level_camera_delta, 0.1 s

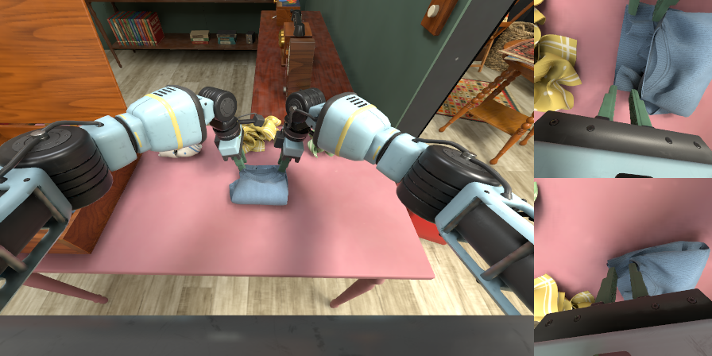R 46 500 441, -21 98 -3, -1 -3 -100, 22. L -76 500 446, 20 98 -2, -2 -1 -100, 22. Base. Head 0 52. Camera 537, 0 79 62, 100 0 0

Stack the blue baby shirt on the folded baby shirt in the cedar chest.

R503491507503500500514 L497492507503499499514 B500500500
